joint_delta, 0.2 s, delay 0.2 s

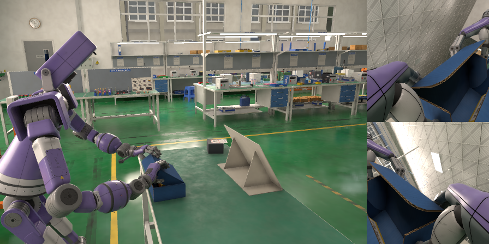R joints 30 39 -37 95 -6 17 28, 518 -87 129, 71 46 -54, 26 54 80, 48, tips 16 19 124, 20 83 125, 4 81 125, -13 83 122. L joints 38 48 -51 94 25 22 4, 518 108 127, 71 -46 -54, -25 55 -80, 50, tips 16 -19 124, 20 -84 125, 4 -82 125, -13 -83 122. Torso joints 478. Base. Camera 273 -1271 691, 28 93 -24, 96 -29 -2

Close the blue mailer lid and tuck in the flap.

R583657407663538351601499t502501500i500499500m500500500r500500500 L531530472526475459503534t501524500i502488500m500491500r500491500 B500500500
